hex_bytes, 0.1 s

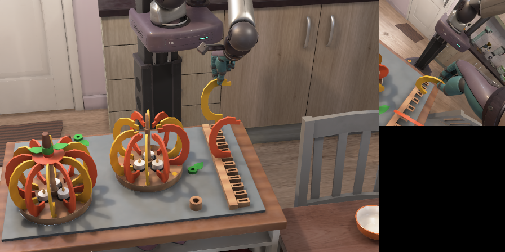R 97 832 1493, -2 100 7, -28 -7 96, 1, tips 15 41 124, 21 58 125, 4 56 127, -10 40 66, -22 39 59. Base. Camera 1076, 1 56 83, 100 -1 0

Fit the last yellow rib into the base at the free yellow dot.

84A7E176F80181071EFFF800800800800800800800800800800800800800800800800800800
